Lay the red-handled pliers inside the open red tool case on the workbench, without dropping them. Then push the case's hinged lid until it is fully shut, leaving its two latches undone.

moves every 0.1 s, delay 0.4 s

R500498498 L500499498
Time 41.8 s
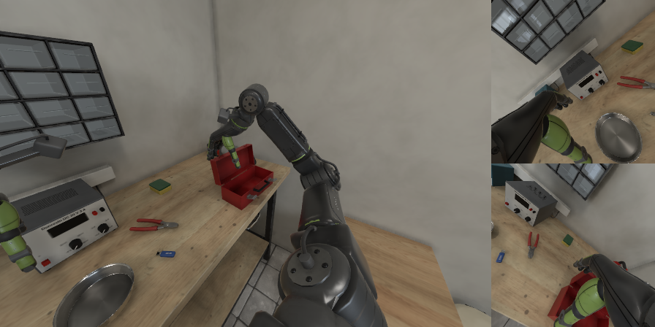C528 R481565371500600500415500553096t515488623i521606624m504606625r487607622l472604602e554570349 L404567295501600500584499447096t515512623i521394624m504394625r487393622l472396602e406518206

hold
Ri501500500r500489501l500498501
Ri502500500m501500500r500458494l502476507
Ri502500500m502500500r502437467l506446496
Rm502500500r503449447l507439468
Rr502477457l505461455
Rl501489465
Rr500500496l500500486
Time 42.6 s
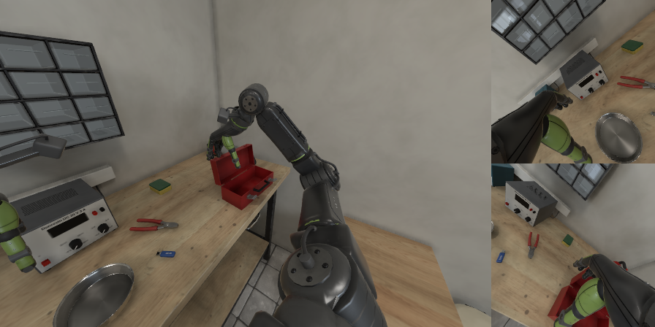C528 R481565371500600500415500553096t515488623i522605624m504606625r487577620l473589608e553570349 L404567295501600500584499446096t515512623i521394624m504394625r487393622l472396602e406518206

Rt500501500i501499500m500499500r500501495l500501493
R494502498500503500500t500512501i500485501m500488500
R484506496500507500500i500485501
R471511494500511500500t500514501i500487500m500488500e477507507
R460515492500515500500t500505500i500496500m500495500e470505508
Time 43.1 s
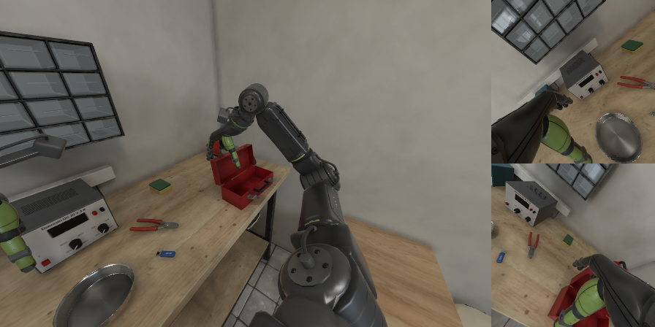C528 R481565371500600500415500553096t515488623i523605624m506606625r490539570l478538563e553570349 L404567295501600500584499447096t515512623i521394624m504394625r487393622l472396602e406518206

R456517491501517500500t500505500i500498500m500495500e465503508
R455517490501517500500t500502500i500499500m500499500e462501506
R456517491500517500500t500507500i500496500m500497500r500500499e459500504
R456518492500518501500t500501500i500499500m501500500r501500500e459498502
R457521491501518500500t500506500i500497500m500497500r500500499e461495501
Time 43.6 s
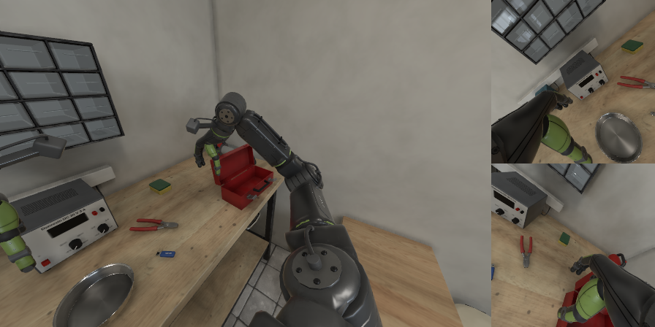C528 R469570369501600499425501567073t515503624i523589625m506592625r490540566l478539559e543572352 L403567295500600500584499447096t515512623i521394624m504394625r487393622l472396602e406518206

R458521491501518500500t500498500i500502500m500498500r500500501e459495498
R459522492501519501500e457495495
R460525492500519501500t500497500e457500492
R462529492500520500500
R465532493501520500500
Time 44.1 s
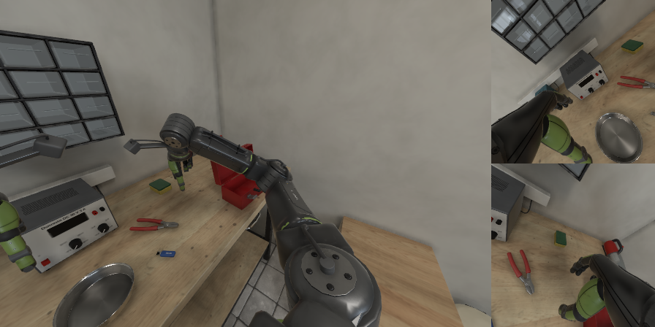C528 R442582365501600500455501589064t515508624i523586625m506589625r490540566l478539559e521571354 L404567295501600499584499446096t515512623i521394624m504394625r487393622l472396602e406517206

R470532493501519500500r500500499
R477529494501517501500
R484523496500513501500
R490517497500509500500
R495510497501506500500
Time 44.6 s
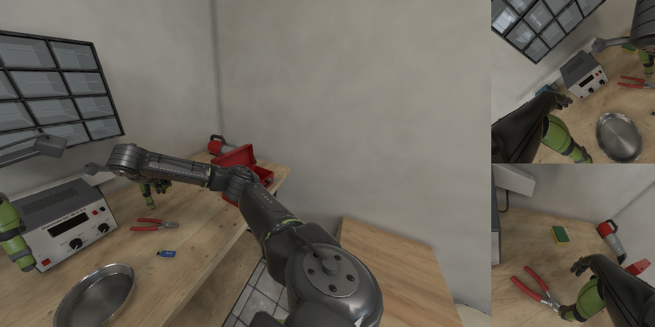C528 R421598361501600500491500600067t515506624i523588625m506588625r490540567l478539559e497573348 L404567295501600500584499447096t515512623i521394624m504394625r487393622l472396602e407517206

R498504498 L501499499
hold
hold
hold
hold
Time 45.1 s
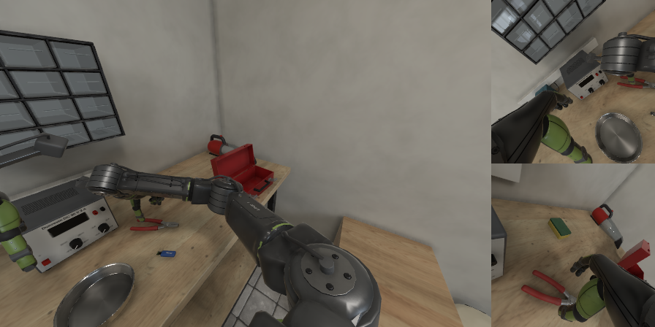C528 R414609360500600500511500599067t515506624i523588625m506588625r490540566l478539559e486578342 L404567295501600500584499447096t515512623i521394624m504394625r487393622l472396602e407517206

R501498498
R501497497
hold
hold
hold
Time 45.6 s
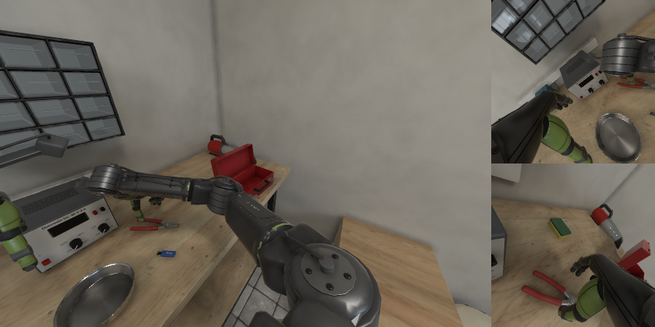C528 R414609360500600500511500599067t515506624i523588625m506588625r490540566l478539559e486578342 L404567295501600500584499446096t515512623i521394624m504394625r487393622l472396602e407517207

R501504499t500503500i500498500m500498500
R501511498t500508500i500496500m500496499r500500498l501501499
R501518498t500503500i500498500m500498500r499500500l501500500
R501522499t500499500r500500501e502508499
R501521499l500500501
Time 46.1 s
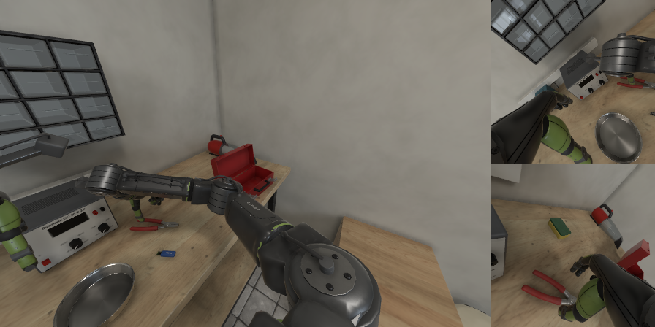C528 R414608360500600500511500599067t515506624i523588625m506588625r490540566l478539559e486578342 L404567295501600500584499446096t515512623i521394624m504394625r487393622l472396602e407517207

R501518498
R500513498
R500508498
R500504499
hold
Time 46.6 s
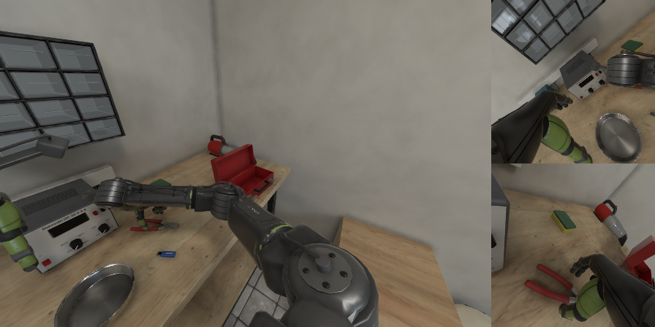C528 R414620360500600500511500599062t515508624i523586625m506585625r490540566l479539559e487583342 L404568295501600500584499447096t515512623i521394624m504394625r487393622l472396602e407517207

hold
hold
R501499498
R501502498
R501504499
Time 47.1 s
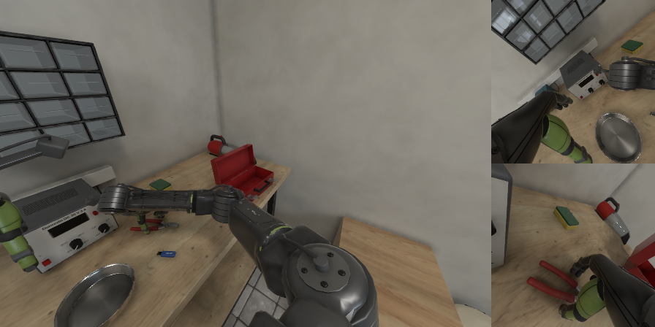C528 R414624360500600500511500599063t515508624i523586625m506585625r490540566l479539560e488585341 L404568295501600500584499447096t515512623i521394624m504394625r487393622l472396602e407518207

R500504499
R500504499
R501505499
R500498499
R501498498m500501500
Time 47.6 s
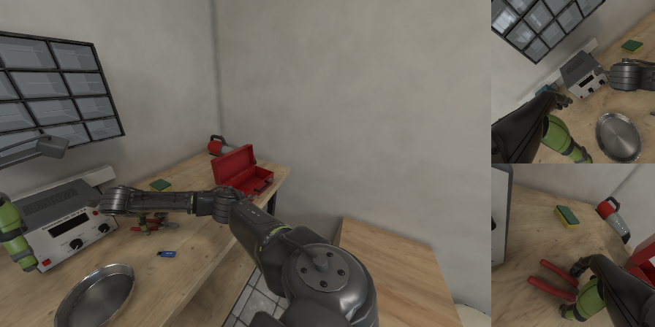C528 R414625360500600500511500599063t515508624i523586625m506585625r490540566l479539560e488586341 L404568295501600500584499447096t515512623i521394624m504394625r487393622l472396602e407518207

hold
R501499499
hold
hold
Rt500502500i500498500m500498500
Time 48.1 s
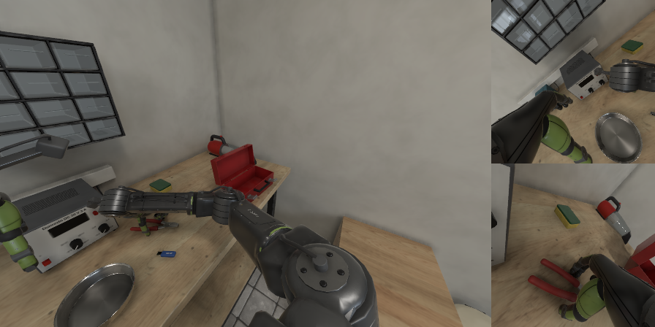C528 R414626360500600500511500599063t515508624i523586625m506586625r490540566l479539560e488586341 L404568295501600500584499447096t515512623i521394624m504394625r487393622l472396602e407518207

Rt500505500i500495500m500495500
hold
Rt500505500i500495500m500495500
Rt500504500i500495500m500495500
Rt500504500i500495500m500495500
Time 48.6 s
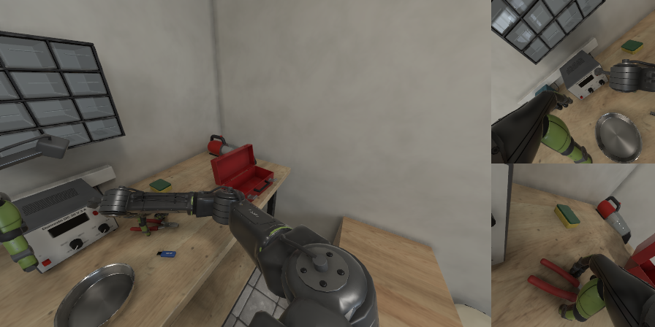C528 R414626360500600500511500599063t515508624i523585625m506586625r490540566l479539560e488586341 L404568295501600500584499446096t515512623i521394624m504394625r487393622l472396602e407518207

Rt500504500i500495500m500495500
Rt500504500i500501500m500501500
Rt500502500i500499500m500499500
Rt501515498i499492499m500493498r500500498l500500498
Rt502527493i499485497m500486496r500500497
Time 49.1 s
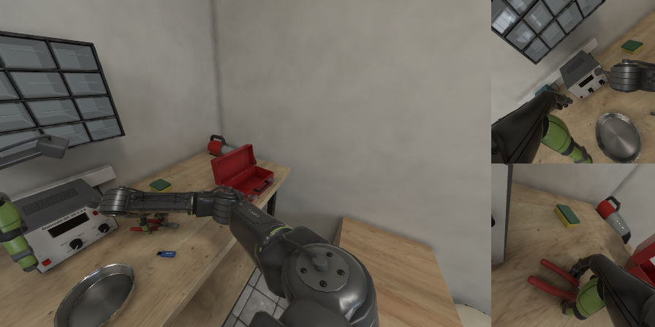C528 R414626360500600500511500599048t515515624i523578625m506578625r490540566l479539560e488586341 L404568295501600500584499446096t515512623i521394624m504394625r487393622l472396602e407518207

Rt503533490i499482496m500483495l501500497
Rr500500497
Rt503534490i498481496m499482495r500500497l501501497
Rr500500497
Rr500500497l500500498
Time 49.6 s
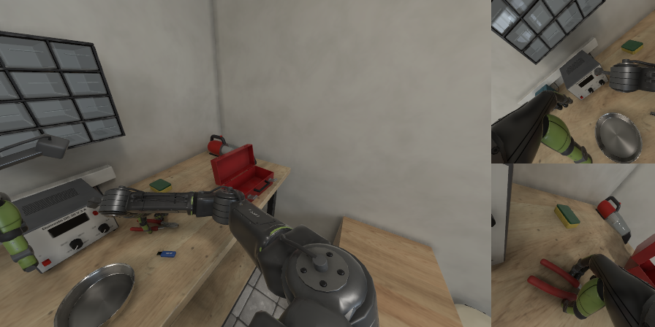C528 R414626360500600500511500599043t515518624i523576625m506576625r490540564l478539558e488586341 L404568295501600500584499446096t515512623i521394624m504394625r487393622l472396602e407518207

Rr500500497l500500498
hold
R500494498r500501498l500501498
R501487498
R502477499500499500500
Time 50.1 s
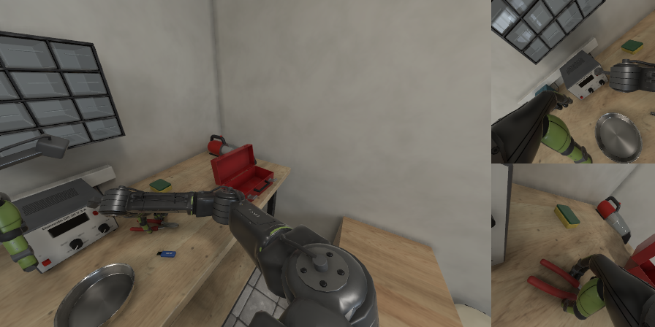C528 R414626360500600500511500599043t515518624i523575625m506575625r490540560l479540554e488586341 L404568295501600500584499447096t515512623i521394624m504394625r487393622l472396602e407518207

R504467500500498500500r499501499l500501499
R511459502500496500500
R520455504499493500500
R531459508499492500500i499482496r500501499e531475519
R540469511500492500500e545470522
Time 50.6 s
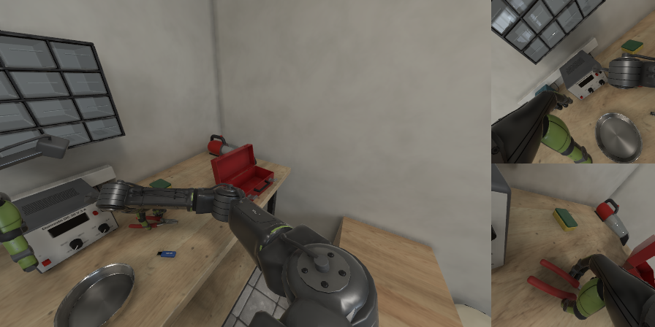C528 R415621360500600500510500600043t515518624i523575625m506575625r490541558l479541552e488584341 L404568295501600500584499446096t515512623i521394624m504394625r487393622l472396602e407518206

R547481512500492500500e553479519
R550490512499492500500
R551495513499492500500
R551497514499492500500
R551498515499492499500
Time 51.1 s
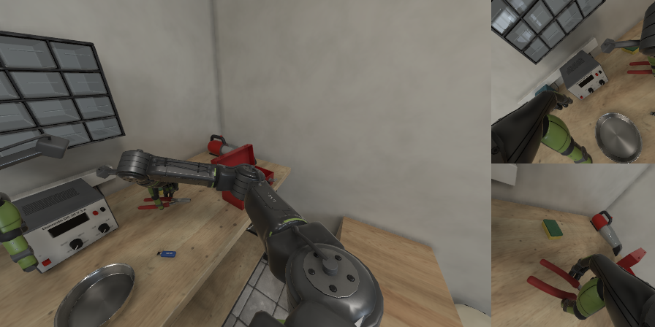C528 R430600364500600500496500600043t515518624i524575625m506575625r490542556l478542551e502572350 L404568295501600500584499446096t515512623i521394624m504394625r487393622l472396602e407517206

R550498517500492499500
R548498520500492500500
R547499524499492500500
R545500528499492500500
R542499531500492500500
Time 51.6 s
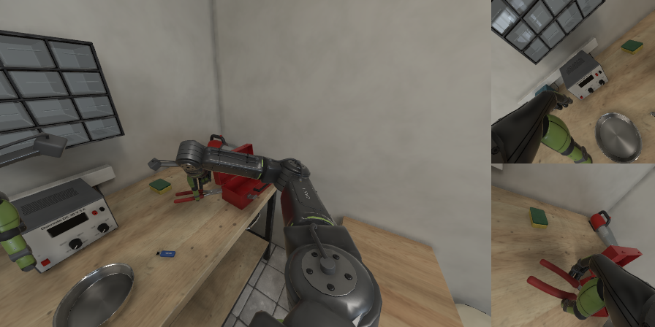C528 R458598373501600499480502598043t515518624i524575625m506575625r490542556l478542551e534569353 L404567295501600500584499446096t515512623i521394624m504394625r487393622l472396602e406517206

R539499534500492500500
R537500537500492500500
R535501539500492500500
R534501539500493500500
R531501535500493500500
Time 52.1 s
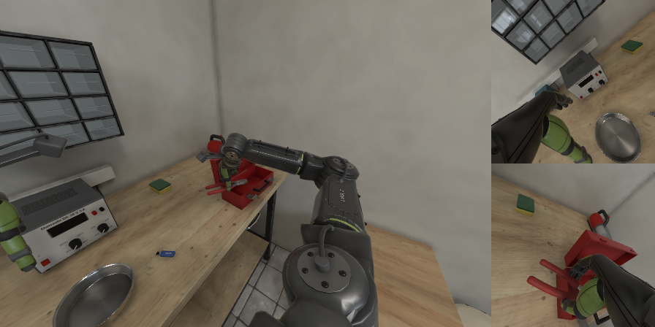C528 R482599388501600497465503594043t515518624i524575625m506575625r490542556l478542551e562564345 L404567295501600500584499446096t515512623i521394624m504394625r487393622l472396602e406518206

R527500530501494500500
R521499523501495500500
R515499516500496500500
R508499508
R503498502
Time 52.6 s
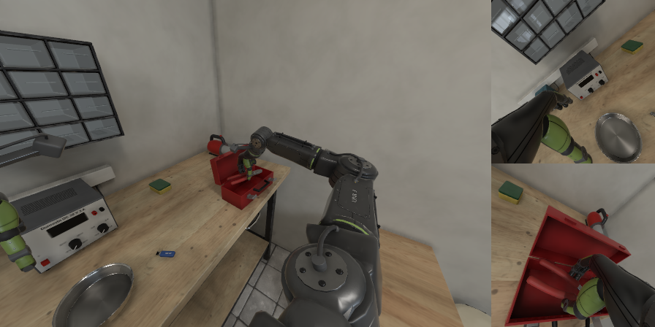C528 R501601409502600496452504588043t515518624i524575625m506575625r490542556l478542551e569561340 L404567295501600500584499446096t515512623i521394624m504394625r487393622l472396602e406518206

hold
R500497498501500500500
hold
hold
R499502497
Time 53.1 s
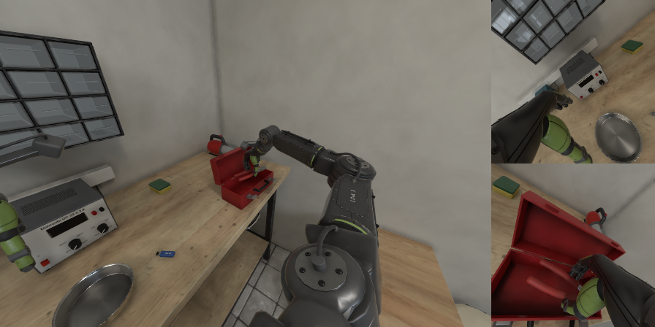C528 R506601416502600496448504585043t515518624i524575625m506575625r490542556l478542551e569561341 L404567295501600500584499447096t515512623i521394624m504394625r487393622l472396602e406518206

R497508495
R497515495
R498520496500499500500
R499524497
R500525498
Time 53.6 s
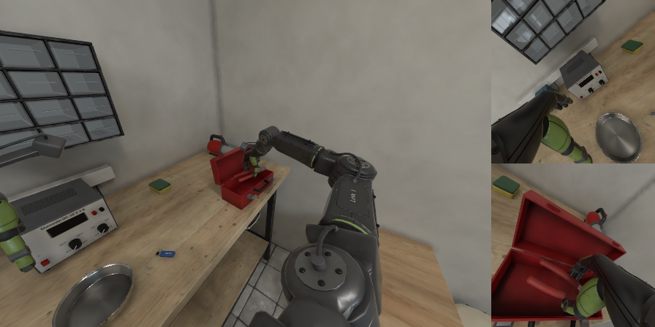C528 R506603416502600497448503585043t515518624i524575625m506575625r490542556l478542551e569561341 L404567295501600500584499447096t515512623i521394624m504394625r487393622l472396602e406518206

R500522498
R500518498
R500514498
R500509499
R500504499
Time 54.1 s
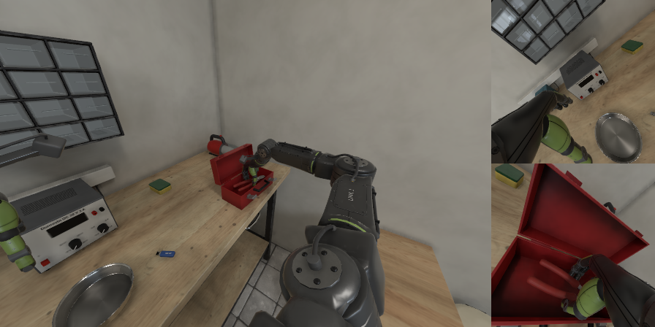C528 R505616415502600497447504585043t515518624i524575625m506575625r490542556l478542551e569561340 L404567295501600500584499447096t515512623i521394624m504394625r487393622l472396602e406518206

R500500498
hold
hold
hold
R500499499
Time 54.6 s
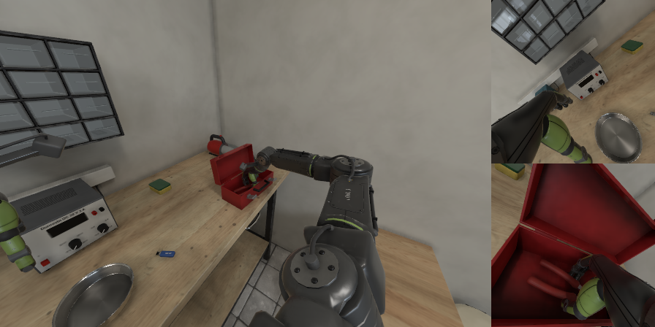C528 R505623415502600497447504585043t515518624i524575625m506575625r490542556l478542551e569561341 L404567295501600500584499446096t515512623i521394624m504394625r487393622l472396602e406518206

R500501499
R500503498t504535490m499484495r500501499
R501503498
R501504498
R501504498
